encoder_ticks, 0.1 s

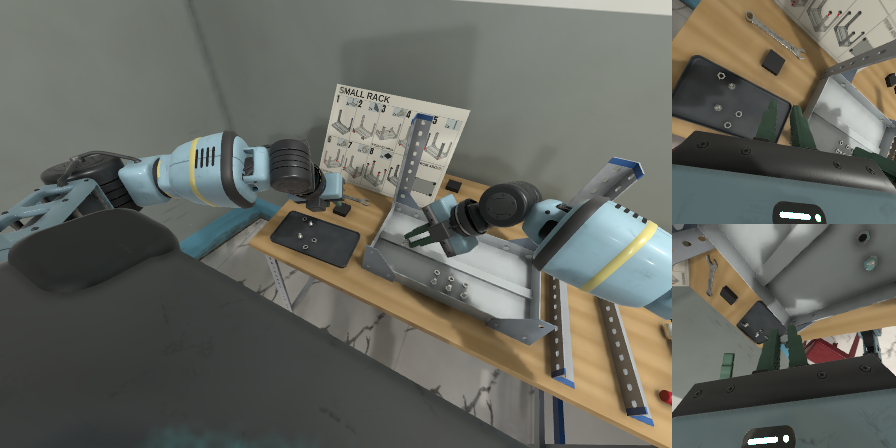R joints 95 19 -90 81 98 -54 -98, 523 47 126, 1 58 -82, -44 -73 -52, 12. L joints 79 57 -70 120 47 -73 -96, 519 256 153, 56 -7 -82, 28 -92 27, 19. Torso joints 477. Base. Head 28 49. Camera 133 37 575, 58 31 -75, 47 -88 0
3129,2261,1024,2966,3164,1438,929,12,2943,2702,1256,3410,2587,1216,950,19,477,0,0,2048,2370,2602

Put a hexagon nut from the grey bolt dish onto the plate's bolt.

3097,2192,1048,2845,3216,1371,726,0,2933,2766,1230,3354,2623,1308,732,19,477,0,0,2048,2370,2602
